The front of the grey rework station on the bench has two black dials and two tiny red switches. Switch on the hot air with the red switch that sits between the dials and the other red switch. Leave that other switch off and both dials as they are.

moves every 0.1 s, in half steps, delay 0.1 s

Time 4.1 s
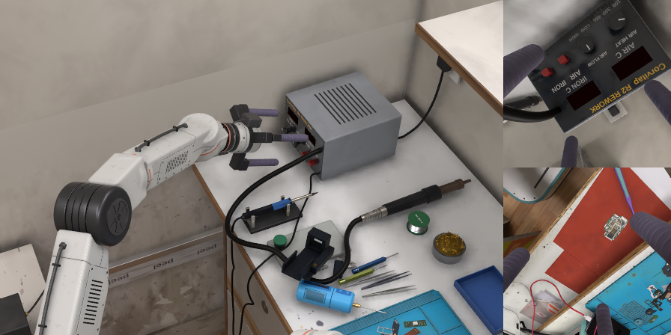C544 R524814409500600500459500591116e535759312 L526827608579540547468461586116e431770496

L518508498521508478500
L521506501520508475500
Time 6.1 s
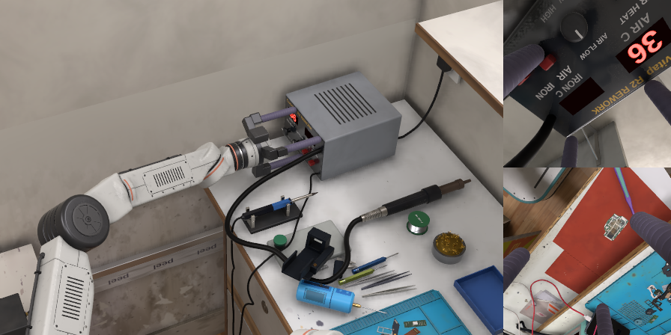C544 R524815409500600500459500591116e535759312 L537827611590504544464450579116e419795510

L497496494
L493504493501500499500
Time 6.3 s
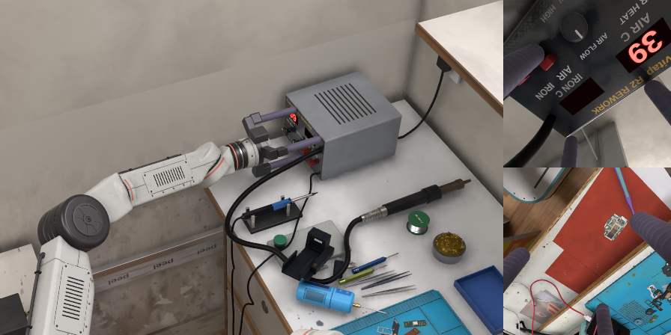C544 R524815409500600500459500591116e535759312 L537827611590504544463450579116e419795510

L480508487496498504500
L468508484489496512500
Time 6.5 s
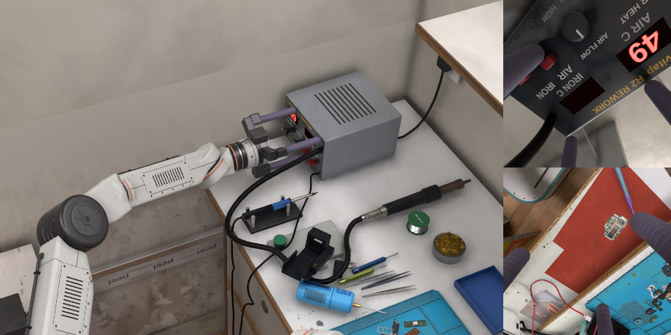C544 R524814409500600500459500591116e535759312 L536827610590503544463450579116e418796510

L463500481485496519500
L461496483481494523500
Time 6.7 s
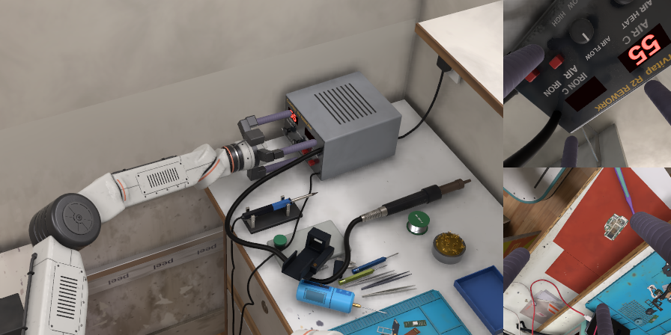C544 R524814409500600500459500591116e535759312 L533828609589509545464452580116e415793509

L460492484480492525500
L461492486481492523500
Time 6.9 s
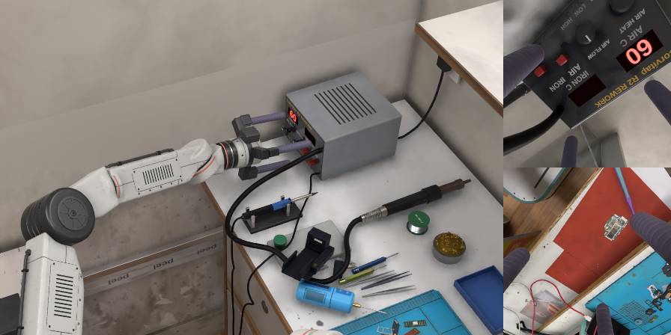C544 R524814409500600500459500591116e535759312 L528828607586522546467455583116e415779503

L471492490486494517500
L483494495492496512500
